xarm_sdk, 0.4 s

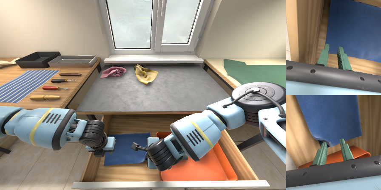R 405 -32 59, 32 14 -94, 95 -1 32, 33. L 400 181 66, 0 0 -100, 1 -100 0, 23. Base. Head 0 43. Camera 241 0 610, 73 0 -68, 0 -100 0
right.set_servo_cartesian([404.8, -31.7, 58.5, 161.3, -7.8, 91.9])
right.set_gripper_position(256)
left.set_servo_cartesian([399.6, 181.1, 65.9, 179.9, 0.3, 0.8])
left.set_gripper_position(176)
base.move(0.0, 0.0, 0.0)
head.move(-0.1, 43.0)

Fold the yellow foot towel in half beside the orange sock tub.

right.set_servo_cartesian([405.6, -31.4, 81.1, 160.9, -7.3, 92.4])
right.set_gripper_position(316)
left.set_servo_cartesian([400.5, 181.0, 88.6, 179.9, 0.3, 0.8])
left.set_gripper_position(233)
base.move(0.1, 0.1, 0.0)
